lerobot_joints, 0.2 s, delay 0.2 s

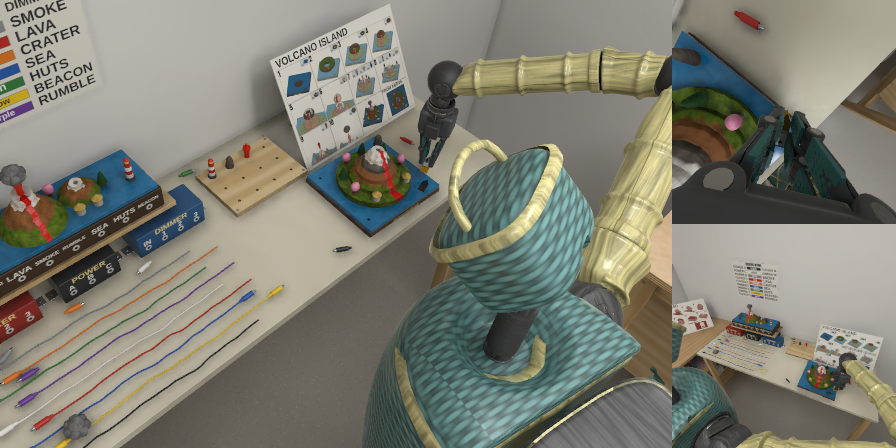R joints 139 59 29 111 106 67 92, 664 -424 93, 0 -1 -100, -83 -56 0, 12. Torso joints 580. Base. Camera -184 469 1204, 52 -39 -76, -53 -85 6
{"j1.pos": 138.7, "j2.pos": 58.8, "j3.pos": 29.2, "j4.pos": 111.1, "j5.pos": 106.4, "j6.pos": 67.4, "j7.pos": 92.2, "grip.pos": 11, "t1.pos": 579.5, "forward.pos": 0.0, "left.pos": 0.0, "turn_left.pos": 0.0}

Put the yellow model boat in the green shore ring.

{"j1.pos": 139.5, "j2.pos": 59.1, "j3.pos": 27.8, "j4.pos": 116.1, "j5.pos": 104.8, "j6.pos": 65.7, "j7.pos": 100.6, "grip.pos": 7, "t1.pos": 579.5, "forward.pos": 0.0, "left.pos": 0.0, "turn_left.pos": 0.0}
